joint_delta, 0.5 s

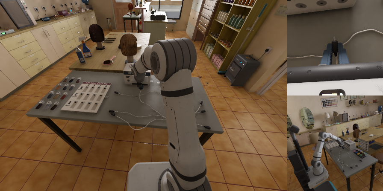R joints -17 28 100 -17 34 39, 654 148 73, 36 -6 -93, -16 -99 1, 13. Torso joints 353. Base. Camera 6 148 609, 72 -2 -69, -3 -100 0

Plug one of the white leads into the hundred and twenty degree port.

R543548439527498432487 B500500500
